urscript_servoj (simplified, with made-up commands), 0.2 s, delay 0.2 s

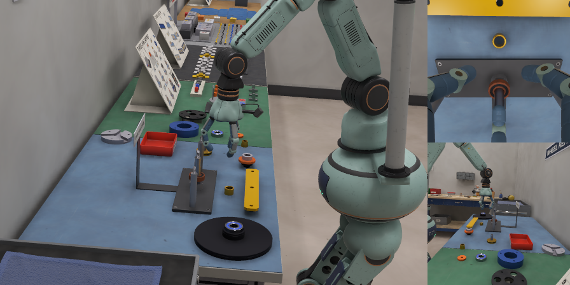R joints -25 18 112 -3 44 -34, 401 187 1004, 1 1 -100, 49 87 1, 59, tips 0 -37 146, 33 19 146, -32 19 146. Torso joints 301. Base. Camera 353 1841 1648, 4 -93 -36, -100 -7 6
servoj([-0.4325, 0.3214, 1.9500, -0.0606, 0.7635, -0.5857])
rq_move(149)
set_thumb([0.000, -0.037, 0.146])
set_index([0.033, 0.019, 0.146])
set_middle([-0.032, 0.019, 0.146])
set_torso([0.301])
set_base([0.000, 0.000, 0.0000])

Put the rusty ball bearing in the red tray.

servoj([-0.3805, 0.4321, 1.7115, -0.0476, 0.8919, -0.6511])
rq_move(148)
set_thumb([0.000, -0.038, 0.146])
set_middle([-0.033, 0.019, 0.146])
